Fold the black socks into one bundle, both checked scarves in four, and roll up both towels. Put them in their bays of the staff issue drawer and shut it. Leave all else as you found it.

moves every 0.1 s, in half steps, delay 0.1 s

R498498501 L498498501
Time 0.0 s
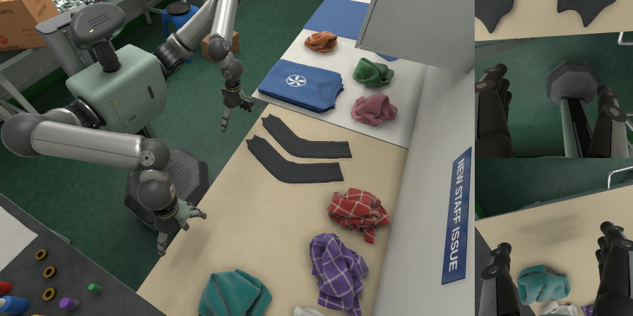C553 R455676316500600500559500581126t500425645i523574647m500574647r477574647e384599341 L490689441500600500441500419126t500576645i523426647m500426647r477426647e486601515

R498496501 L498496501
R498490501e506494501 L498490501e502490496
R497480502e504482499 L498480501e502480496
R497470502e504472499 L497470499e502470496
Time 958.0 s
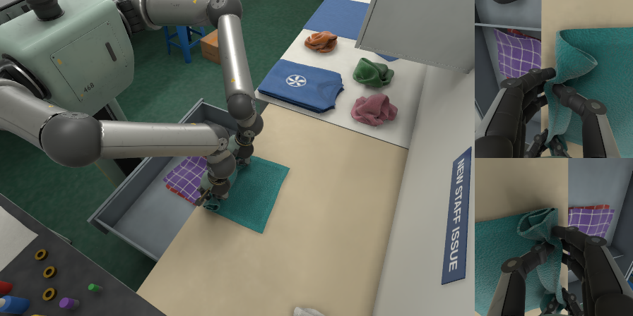C553 R474690354478597515415474545006t500490644i523508646m500514648r477510646e425582324 L491690385476596510585526454005t500508643i523492645m500486648r477490646e487582441

R505498497494500489500t500494501i500502500m500499498r500502500e496492497 L504500498495500491500t500508502i500497501m500501499r500497500
R505498497495500491500t500496500i500503500m500504500r500503500 L504498498495500491500t500506501i500496500m500497500r500496500
R504498498496500493500t500500499i500501500m500503501r500501500 L505498497495500491500t500501500i500499500m500499500r500499500
R504498498496502493500t500498500i500503500m500505501r500503500 L505500497496500493500t500502500i500497500m500496500r500497500
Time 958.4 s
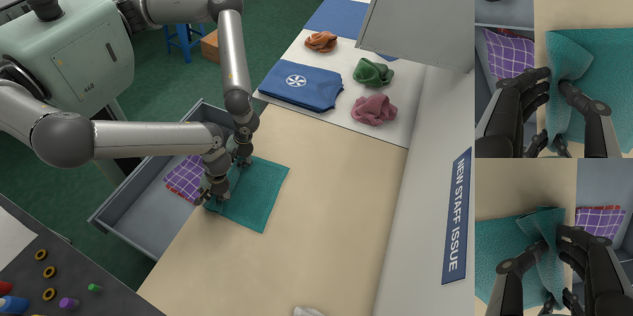C553 R475691353485598511413482546013t500482645i523514647m500513646r477514647e424581322 L492690384483598506586518453013t500517645i523486647m500486646r477486647e488580444

R505500497496500493500t500499500m500502500r500502500 L504500498497500495500t500500499i500499500m500498500r500499500
R505500497497500495500t500497500i500504500m500504500r500504500 L504500498497500495500t500503500i500496500m500496500r500496500
R505500497497500495500t500499500i500501500m500501500r500501500 L505500497497500495500t500501500i500499500m500499500r500499500
R504500498t500496500i500504500m500504500r500504500 L504498498498500496500t500504500i500496500m500496500r500496500
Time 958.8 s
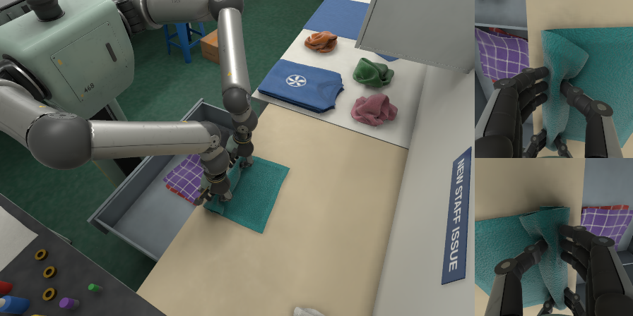C553 R477691352490599508412487547018t500481645i523517647m500517647r477517647e423580321 L494690384487599504587513453018t500518645i523483647m500483647r477483647e488580445

R503498496498500496500 L504498498497500495500
R501492497497500495500m500503500 L502492499497500495500r500497500
R500486500496500493500t500499500i500501500r500501500 L500486500497500495500t500501500i500499500m500499500r500499500
R500484500496500493500t500499500i500501500m500501500r500501500 L499484498497500495500t500502500i500499500m500499500r500499500
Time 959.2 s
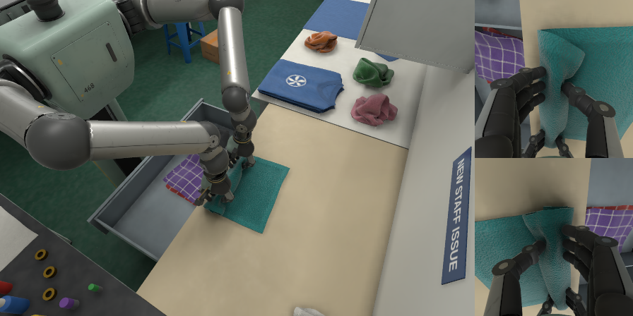C553 R478690351493600507412491547025t500478645i523521647m500521647r477521647e422579320 L495690383491600502588509453024t500522645i523480647m500480647r477480647e488579446

R500484500497500495500t500499500m500501500r500501500 L499484498497500495500m500499500r500499500
R500484500497500495500 L500484500497500495500i500499500
R498484501497500495500t500499500i500501500r500501500 L498486501497500495500i500499500m500499500r500499500
R493484504t500498500i500501500m500501500r500501500 L491484505t500501500i500498500m500498500r500498500
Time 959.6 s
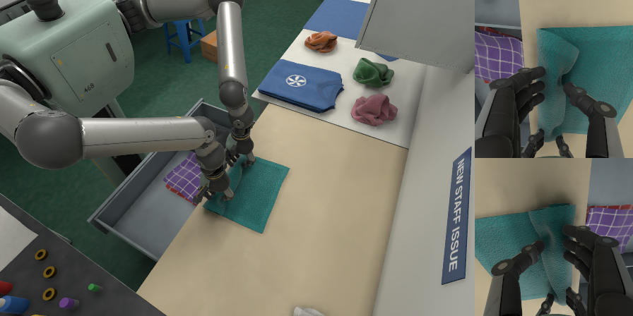C553 R478687351498600504412496547027t500477645i523522647m500522647r477522647e421577319 L495687383495600500588505452027t500523645i523479647m500479647r477479647e488577447

R488484507t500499500 L486484508m500499500r500499500
R482484509t500498500i500502500m500502500r500502500 L482484509t500502500i500498500m500498500r500498500
R484486508 L482486509
R489490506 L489490506
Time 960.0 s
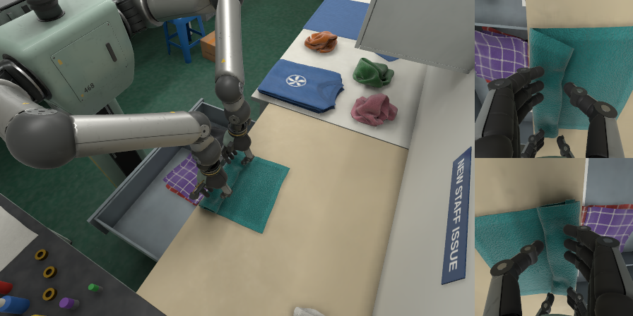C553 R476684352499600504412497547029t500476645i523523647m500523647r477523647e419575318 L493684384496600499588503452029t500524645i523477647m500477647r477477647e489574450

L495496503
hold
hold
R491502505 L491502505
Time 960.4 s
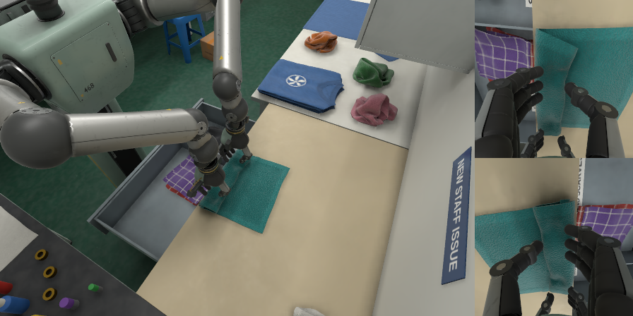C553 R475683353499600504412497547031t500475645i523524647m500524647r477524647e419574317 L492683385496600499588503452031t500525645i523476647m500476647r477476647e489574451

R484506508 L486504508
R481506510 L481506508
R481506510 L481506508
R481506508 L484506508
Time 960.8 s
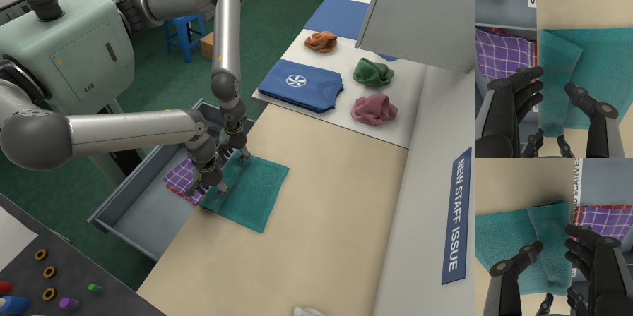C553 R473684354499600504412497547031t500475645i523524647m500524647r477524647e418574316 L490684386496600499588503453031t500525645i523476647m500476647r477476647e489574452

R481506508 L485506510
R481510503499500498500 L487510514499500498500
R481514499 L489514517
R478516498499500498500 L490516519499500498500
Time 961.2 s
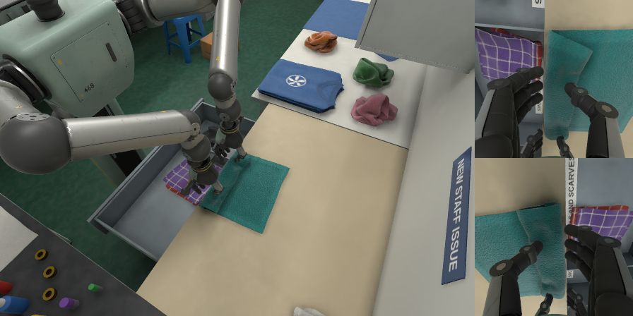C553 R469686356499600503412498547031t500475645i523524647m500524647r477524647e418575315 L487686388496600499588503452031t500525645i523476647m500476647r477476647e490575453

R480514497 L491514516
R480514497499500498500 L491514516499500498500
R482514496e497504495 L493514517
R488512499 L495512512
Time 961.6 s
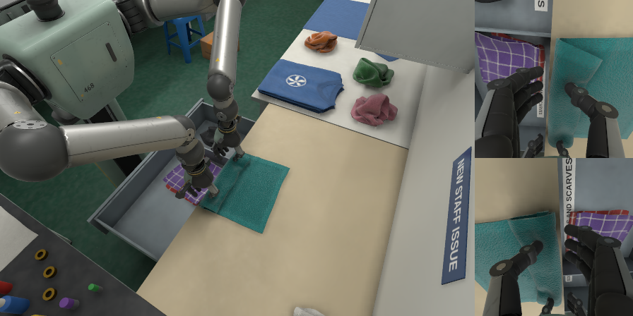C553 R465690355500600503412499547031t500475645i523524647m500524647r477524647e416577313 L485689391497600498588501453031t500525645i523476647m500476647r477476647e491577456

R496510500 L497512506
R498510501 L498510501
R498510501 L498510501
R496508502 L498508501
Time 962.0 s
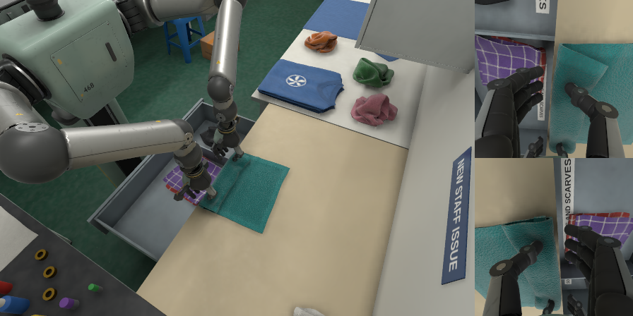C553 R464693355500600503412499547031t500475645i523524647m500524647r477524647e416578312 L485692393498600498588501453031t500525645i523476647m500476647r477476647e491579456

R496508502 L498508501
R498510501 L497510499
R498510501 L498510501e498504488
R495506503 L495506503
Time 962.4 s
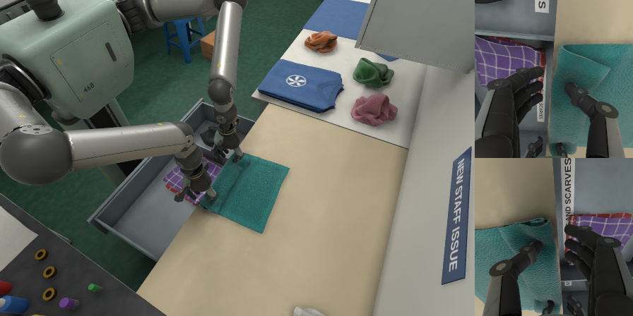C553 R464695355501600503412499547032t500475645i523524647m500524647r477524647e417579313 L485694393498600498588501453031t500525645i523476647m500476647r477476647e491580456

R489504506 L489504506t500501500
R486502508 L488504507
R486502508 L486504508
R486502508 L486504508
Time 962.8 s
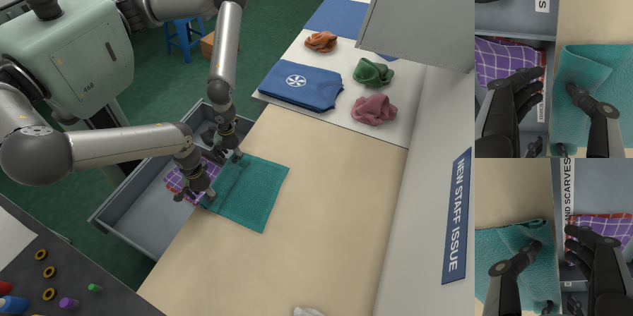C553 R463695355501600502412500547033t500473645i523524647m500524647r477524647e417580312 L484695393498600498588500453033t500527645i523476647m500476647r477476647e491579456

R485502506t500502500 L486504508t500497500
R485502506t500503499 L486504508
R485502506 L486504508t500496500
R486502508t500504499 L485504510t500495500
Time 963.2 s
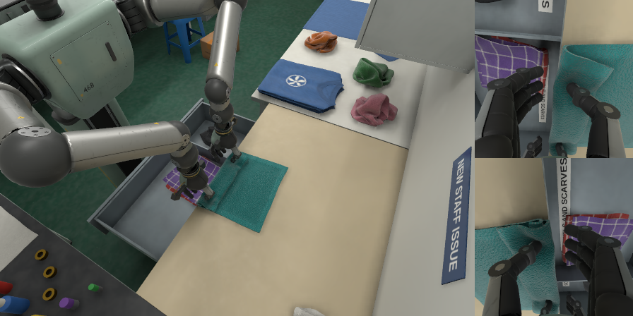C553 R461695356501600502412500547033t500473645i523524647m500524647r477524647e416580312 L482695394499600498588500453034t500528645i523476647m500476647r477476647e491579456

R488502507 L485504510
R486502508 L485504510t500495500
R485502506 L486504508t500495499
Lt500495499
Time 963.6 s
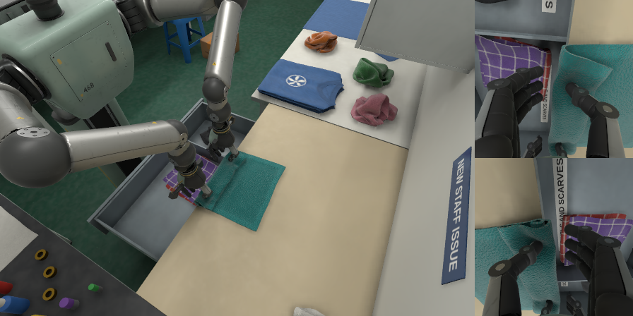C553 R459695358501600502412500547032t500474645i523524647m500524647r477524647e416580311 L480695395499600497588500453033t500527645i523476647m500476647r477476647e491579457

hold
L496504505t500496499
R496502502
R496502502499500498500t500502500 L496504505500500500500
R495504503495500491500 L493504504496500493500
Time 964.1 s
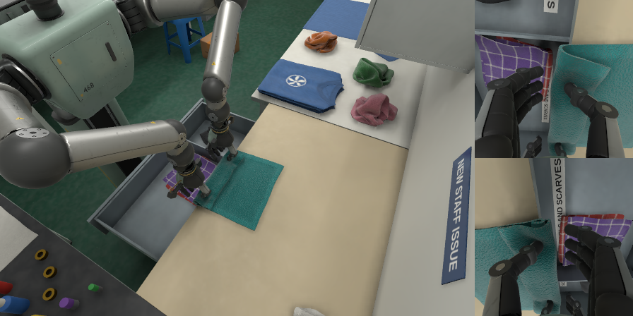C553 R458695358501600502412500547031t500475645i523524647m500524647r477524647e416580311 L479695396498600498588500453030t500524645i523476647m500476647r477476647e491579457

R495506503492500484500 L491506505492500486500t500498500
R493506504490500481500t500501501 L492508506490498481500
R493506504490502481500t500500501r500501500 L492508506490498481500t500499501i500499500r500499500
R493506504490502481500e506500506 L494508506491500480500t500500501
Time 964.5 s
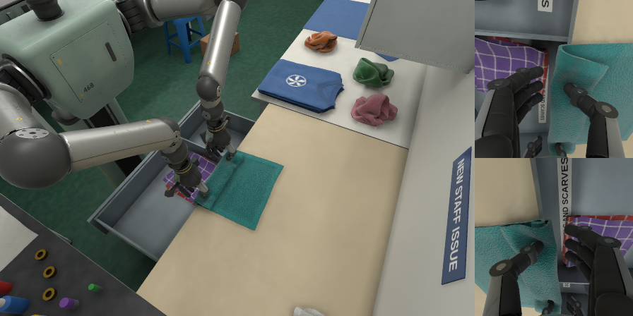C553 R457696358512599497413512547030t500476645i523524647m500524647r477524647e416580311 L479696396509599492588489454030t500524644i523476647m500476647r477476647e492580458

R493508504489500479500t500499500i500501500m500501500e511504512 L494510506491500480500t500501500m500499500
R495508503490500481500t500498500e511506512 L494510506490500481500e503520496
R496508505490500481500t500499500 L496510505490500481500e505534502
R496506505490500481500t500497500i500502500m500502500r500501500 L496508505490498481500t500502500i500499500m500499500r500499500e504534500
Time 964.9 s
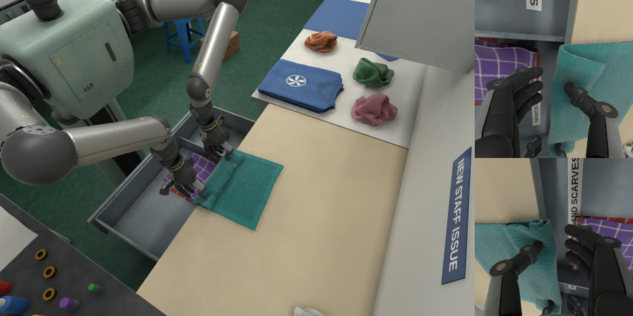C553 R457697358526596489416528546032t500475645i523524647m500524647r477525647e417580313 L478697396523596485585472455031t500525645i523476647m500476647r477475647e492581458

R495506503491500482500i500501500m500501500 L496508505491498482500e501522488
R496508502491500482500e511530508 L497510504490500481500
R498506501490500481500t500498500e512546505 L498508501491500480500t500502501
R498506501489500479500 L498508501491498480500e496536480
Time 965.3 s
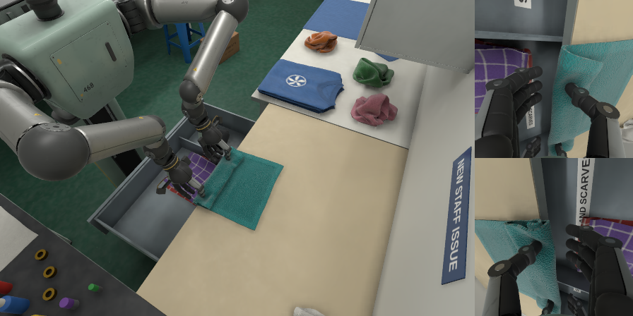C553 R456699358539590482421543544035t500473645i523526647m500526647r477525647e420583316 L478698397537590477580457458033t500526644i523475647m500475647r477475647e492586456

R498508501489500479500t500499500 L498508501490498481500t500502501e502552490
R499506503489502479500 L499508503489500479500
R497506504490502481500t500501501i500498500m500498500r500498500 L501508502489500479500t500499501i500502500m500502500r500502500
R499504503492500484500t500501500i500498499m500498499 L500506500492500484500t500497499i500503499m500502499r500502499
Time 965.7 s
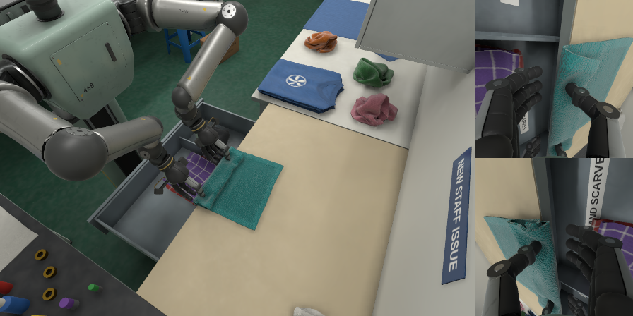C553 R456700358552582475429558540036t500472645i523526647m500526647r477526647e425590322 L478699397550582471573442463034t500527645i523475647m500475647r477475647e491595451

R501502502493500488500t500506499i500496499m500496499r500496499 L501502497493500488500t500499500m500502500r500502500
R501500502494500489500t500503500i500497500m500497500r500497500e517512532 L502502499494498489500t500499500m500501500r500501500
R501500502494500489500t500503500i500499500m500499500e519508540 L502502499494498489500t500494498i500503499m500503499r500503499
R501502502493500488500t500510497i500495499m500495499r500495499e523512551 Lt500499500i500501500m500501500r500502500
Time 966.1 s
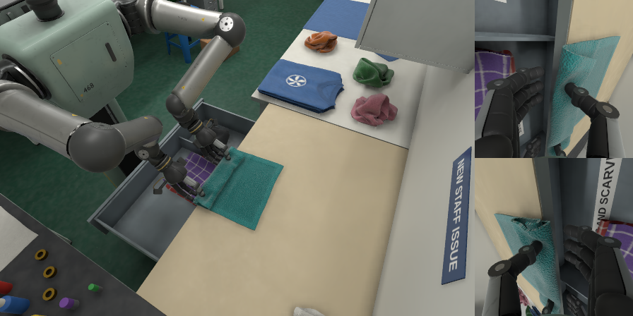C553 R457700358560574470435567537031t500474645i523523646m500523646r477522646e429595329 L478700396558574466566433467031t500525645i523477646m500477647r477476647e490599445

R501502502493500488500t500502500i500498500m500498500r500497500e524514553 L497500499498500496500t500497500i500504500m500504500r500505500
R501498502t500504500i500496500m500496500r500497500e515498537 L497498499t500502501m500504501
R500496500t500504500i500499500m500499500r500498500e509486518 L499496498t500498500i500501500m500501500r500501500
R502494499t500512496i500495498m500495498r500494498 L501496497t500489497i500504499m500505498r500504498
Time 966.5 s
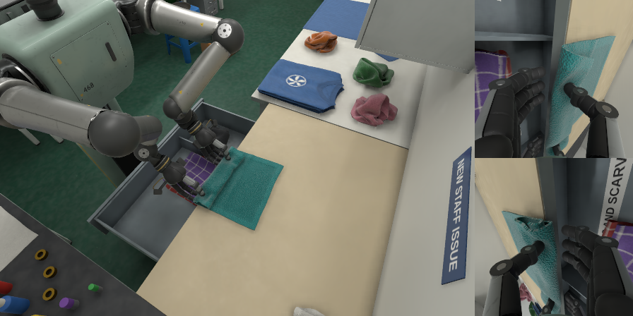C553 R458700358565568467441573534025t500477644i523520646m500520646r477519646e434596340 L479700396561571465564430468026t500524644i523480646m500480647r477480647e488602442

Rt500501500i500498500m500498500r500498500 L502496499t500498501i500502501m500503500r500503500
R500496500t500503501i500497501m500497501r500497501 L500494500t500497501i500504501m500504501r500504501
R500496500501500502500r500497501 L497496499501500502500t500503501i500503501m500503501r500503501
R501494497t500502501i500496500m500496500r500496500 L499496498i500505500m500505500r500505500
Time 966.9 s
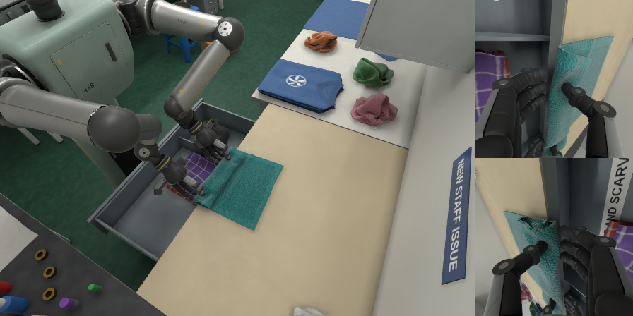C553 R458700358565568467441573534018t500481644i523517646m500517646r477516646e434594340 L480699396561571465564430468020t500521644i523483647m500483647r477483646e489601443

R501494497t500504501i500495500m500495500 L502496499t500494499i500504499m500504499r500503499
Rt500501500i500499500m500499500r500499500 L500496500t500484495i500507497m500507497r500507497
Rt500511496i500495498m500495498r500494498 Lt500476490i500511495m500511495r500510495
Rt500519491i500491496m500490496r500489496 Lt500478490i500511496m500511496r500511496
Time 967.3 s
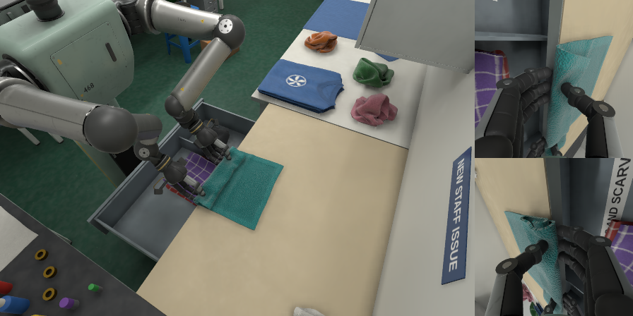C553 R459699357565569467440572534014t500483645i523513647m500514647r477513646e433593339 L480698396560572465564431468012t500518644i523488646m500488646r477488646e489599444

Rt500519491
R498500501t500514493
Rt500517491i500493498m500489496r500493497 Lt500483491i500505498m500511496r500505498
Rt500518491m500488496r500493497 Lt500482491r500505498
Ri500494498r500493497
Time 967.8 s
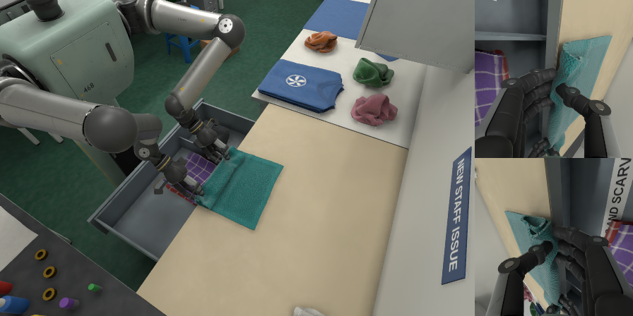C553 R459699357565569467440573534004t500490642i523506644m500512646r477505644e433593339 L480698395560572465564430468004t500512642i523495643m500490645r477495643e489599444

Rr500493497
Rt500517491i500495498m500487495
hold
L496502502503500501500
R498496501502500504500 L498496501
R500490500504500507500 L498488501502500504500
R502486499505500509500t500517491 L498486501503500505500
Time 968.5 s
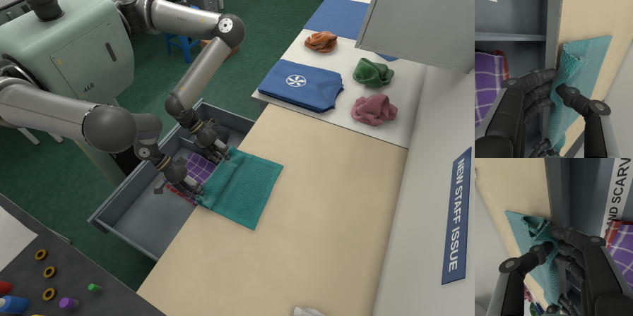C553 R459698357564570468440572535004t500491642i523504644m500512646r477504644e433592338 L480698395560572466564431467004t500511642i523496643m500490645r477495644e489599444

R502484499505500509500i500496498r500493497 L500484500503500505500i500505498r500506498
R502486499506500511500 L502486499504500507500m500512496
R503486496508500514500e470476444 L503488501509500513500
R504488495509500518500m500486495e460488429 L504488498509500518500
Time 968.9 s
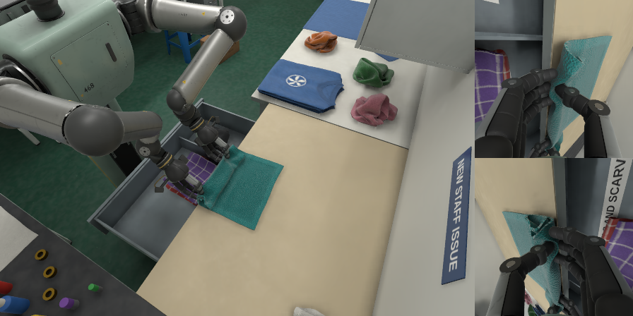C553 R460696357559575470435566537003t500492642i523503643m500513646r477504644e430585331 L481695395557576468568435466004t500511642i523496643m500489646r477495644e491594448

R505488493509500518500e460494433 L505488497509500518500
R504490495509500518500t500516491e468490453 L504490498509500518500i500505498
R506490494509500518500i500497499e471482463 L505490497509500518500m500513495
R506492494509498518500e475484470 L506492499509500518500t500483492r500507497
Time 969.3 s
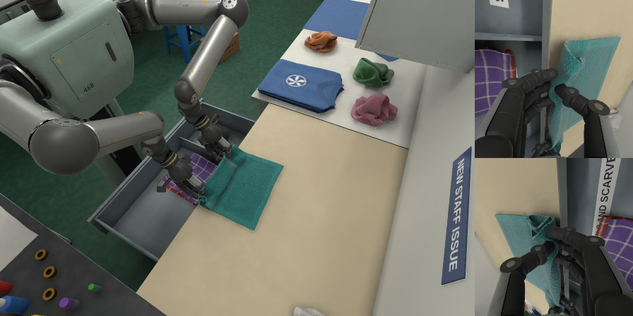C553 R461694357548584476427554541002t500493642i523502643m500513646r477505644e422582319 L482693395546585474575447461004t500510642i523496644m500489646r477495644e492589456

R506490494509498518500 L506492499509500518500
R506492494511500517500r500492497 L506492499508500519500
R506494494509500518500 L508492498508500519500i500506498m500514495
R506494494510500519500 L508494498510500519500
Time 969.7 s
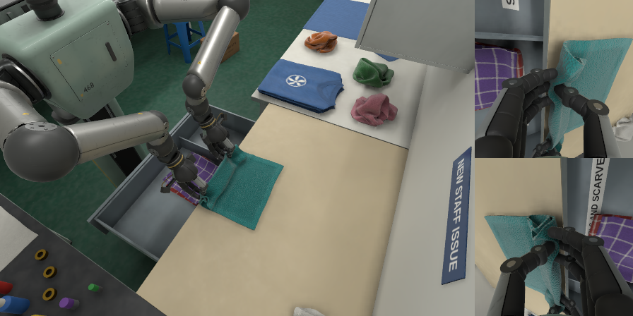C553 R462692356537591483420540544002t500493642i523501642m500513646r477505645e417579313 L483692394534592479581460458004t500509642i523496644m500488646r477494645e493586461

R506494494510500519500t500516491 L508494498510500519500t500483491e498488501
R506494494510500519500 L507494496510500519500i500506497m500515494r500508496
R506494494510500519500m500485494 L508494498510500519500
R506496494510500519500 L508494498510500519500
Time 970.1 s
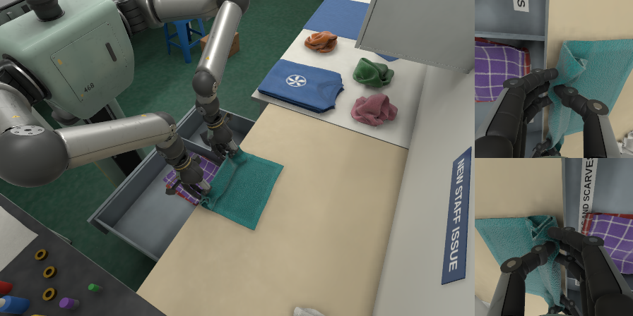C553 R464691356523597491415525546002t500494642i523501642m500513647r477505645e415578311 L485691393520597486586476455004t500509642i523497644m500488647r477494645e493583463

R506496494510500519500 L508496498509500518500
R508496494510500519500 L508496498509500518500
R508496494509500518500t500515492 L508496498510500519500
R505498493509500518500m500484494 L510496497512500518500
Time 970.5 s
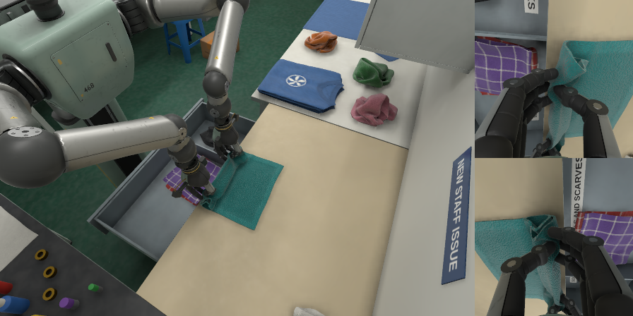C553 R466690355509600499412509547002t500494641i523501642m500513647r477505645e415578311 L487690393506600494588491453003t500509642i523497644m500488647r477494645e493583462

R507498492509500520500 L510496497512500518500
R507500492509500520500t500515492i500497499 L510498497510500519500
R508500494509502520500r500491496 L510500497510500519500
R510502493509502520500 L511500499512500518500
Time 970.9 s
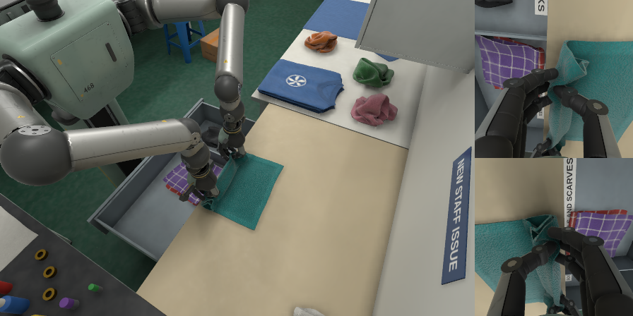C553 R468690354495600506412493546002t500494641i523501642m500514647r477505645e417580313 L489689392492600502588508452003t500508642i523497644m500487647r477494645e492584457

R509502491510500519500t500515492 L512502498511500517500
R509504491510500519500 L513502495509500518500m500516494
R510504490509500520500 L512502498510500519500
R511506492509500520500 L514504497512500518500
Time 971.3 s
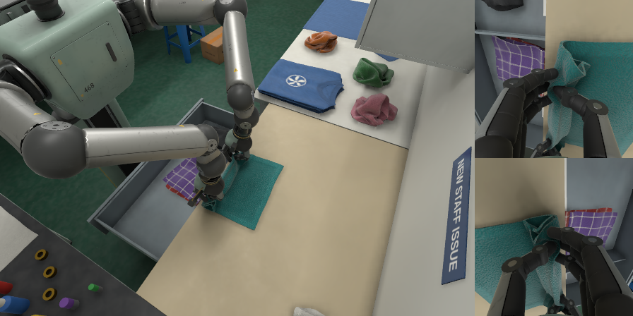C553 R471690352481597514414477545002t500495641i523500642m500514647r477505645e422583318 L491690390478597509585524453003t500508642i523497644m500487647r477494645e490586449

R511506492509500520500t500515492 L514506497512500518500
R507504492505500513500 L508504498508500511500r500509496
Rm500482493 L503500501
Ri500497499r500490495
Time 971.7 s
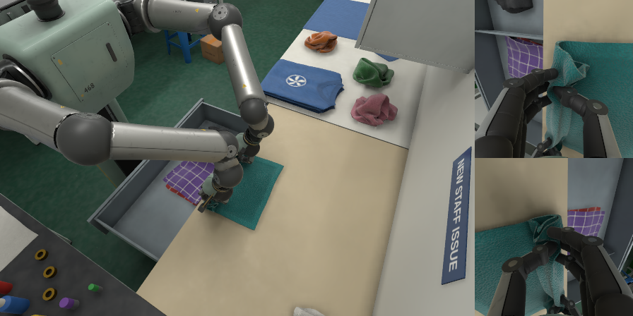C553 R474691351469593520418463543001t500495641i523500643m500514648r477505645e428587328 L494690389466593516581538455003t500508642i523497644m500487647r477494645e487589438

hold
hold
R496502497
R500502496499500503500 L503502501501498502500
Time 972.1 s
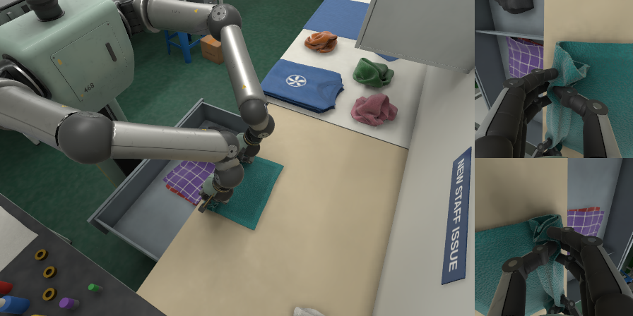C553 R474690351469593520418463543001t500495642i523500643m500514648r477505645e428587328 L494690389466593516581538455003t500508642i523497644m500487647r477494645e487589437

R503502494500500504500 L507500501
R506502494 L509500500503500501500e487500471
R504502495501502502500 L509502500504500503500e486500465
R503502494502502504500 L509502500e486502469
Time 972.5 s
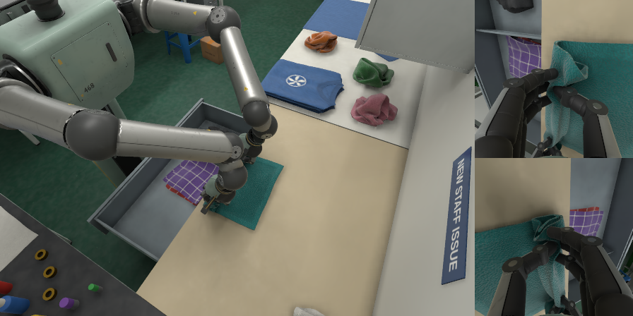C553 R475691350467592521418461542001t500495642i523500643m500514648r477505645e430588331 L495690389464592516580540456003t500508642i523497644m500487647r477494645e485589435

R503502494 L509502500503500501500
R505502497 L507502501502500499500
R504504495497500499500 L507504501501500497500
R504504495496500497500 L508504502500500496500
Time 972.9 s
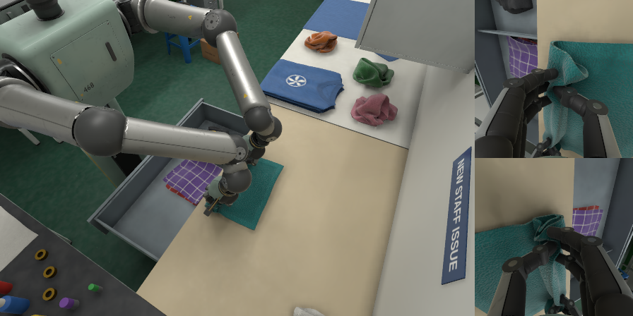C553 R477691350466591523419459542001t500495642i523500643m500514648r477505645e432590335 L497691388462591518580541456003t500508642i523497644m500487647r477494645e483589430

R503506496496500497500 L505504502500500496500
R503506496496500497500 L505506502498500496500
R503506494496500497500 L505506502498500496500
L504504503
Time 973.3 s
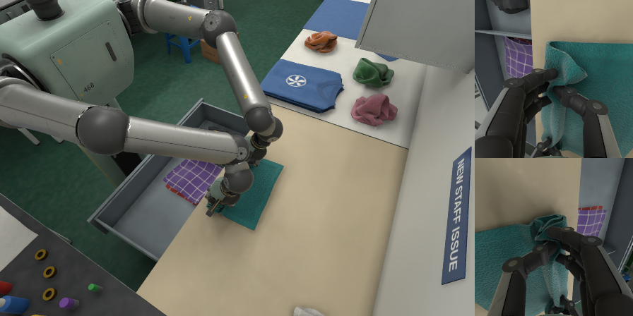C553 R479692349467592521418461542001t500495642i523500643m500514648r477505645e432590336 L499691387464592516580539455003t500508642i523497644m500487647r477494645e483590430

hold
hold
hold
R496502497495502496500t500513493i500498499m500483494r500491496 L500502504500500496500t500488494i500504498m500514494r500507497
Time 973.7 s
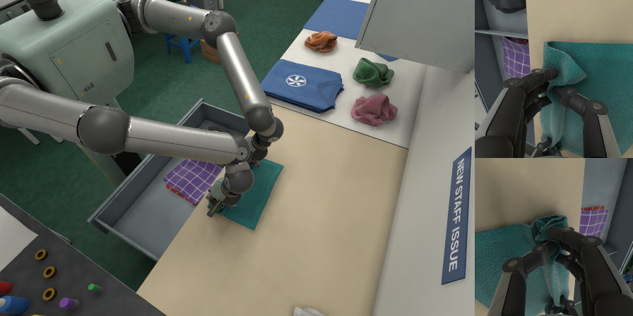C553 R480692349468592521418462542001t500495642i523500643m500514648r477505645e432591336 L500692387465592516581539455003t500508642i523497644m500487647r477494645e483590430

R500502496493502490500t500505498i500503501m500489496r500497498 L502502504498500492500t500490495i500503499m500513495r500506498
R500500496491502487500t500496502i500509503m500495498r500504500 L504500503495500487500t500493498i500501500m500510497r500504499
R500498496489500483500t500492503i500510504m500497499r500506501 L504500503493500483500t500501501i500495501m500504498r500498500
R500498496491500482500t500490503i500512503m500499499r500507501 L502500504493498483500t500506503i500491502m500500499r500494501
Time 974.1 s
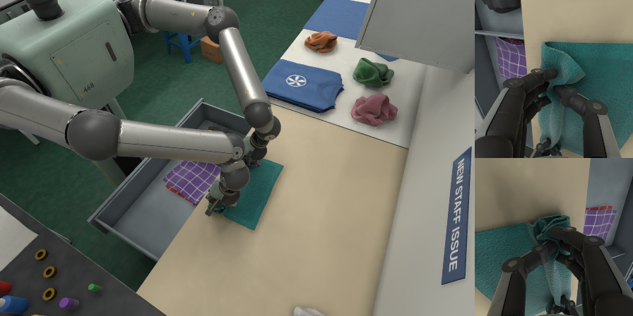C553 R480692348475595517416470544003t500493643i523505644m500514648r477508646e430588331 L500692386471595513583532454004t500509642i523496645m500487648r477493646e485589434

R501500497492502484500i500509502m500497498 L503500501494498485500
R502498499492502486500t500491501i500510501m500501498r500506500 L503500501493500488500t500508502i500492501m500498499r500493500
R504498498493500488500t500495501m500500499r500503500 L502500499494500489500i500497500m500499499r500496500
R504498498494500489500t500496500i500508500m500503499r500503500 L504500498494500489500t500506500i500495500m500497499r500496500
